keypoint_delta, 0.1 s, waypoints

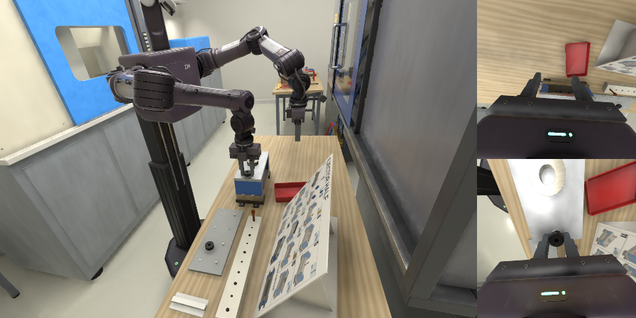R -15 477 739, 0 100 0, 96 0 -28, 28. L 204 385 847, 0 100 0, -24 0 -97, 62. Base. Camera 624, -5 49 87, 99 10 0

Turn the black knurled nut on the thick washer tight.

R500499501516501516484501483 L500501501501499499500499499 B500500500
